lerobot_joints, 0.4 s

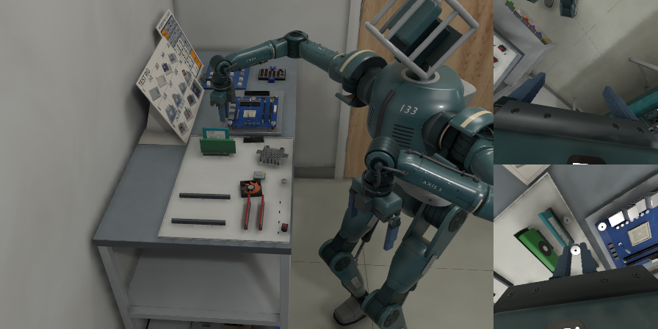R joints 83 90 -85 89 -90 88 52, 368 -566 962, 0 0 -100, -81 -59 1, 18. L joints 106 58 -84 108 105 -106 53, 413 262 1115, 0 0 -100, 0 100 0, 110. Torso joints 406. Base. Camera 1015 811 1916, -37 -70 -62, -87 50 -4
{"right_j1.pos": 82.9, "right_j2.pos": 90.0, "right_j3.pos": -84.9, "right_j4.pos": 88.7, "right_j5.pos": -90.1, "right_j6.pos": 88.2, "right_j7.pos": 52.4, "right_grip.pos": 16, "left_j1.pos": 106.1, "left_j2.pos": 57.5, "left_j3.pos": -83.5, "left_j4.pos": 108.0, "left_j5.pos": 104.9, "left_j6.pos": -106.2, "left_j7.pos": 53.1, "left_grip.pos": 100, "t1.pos": 406.1, "forward.pos": 0.0, "left.pos": 0.0, "turn_left.pos": 0.0}

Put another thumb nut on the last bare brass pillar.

{"right_j1.pos": 82.6, "right_j2.pos": 90.8, "right_j3.pos": -84.8, "right_j4.pos": 88.5, "right_j5.pos": -90.0, "right_j6.pos": 88.1, "right_j7.pos": 46.8, "right_grip.pos": 0, "left_j1.pos": 106.1, "left_j2.pos": 57.5, "left_j3.pos": -83.5, "left_j4.pos": 108.0, "left_j5.pos": 104.9, "left_j6.pos": -106.2, "left_j7.pos": 53.1, "left_grip.pos": 100, "t1.pos": 406.1, "forward.pos": -0.2, "left.pos": -0.2, "turn_left.pos": 0.0}
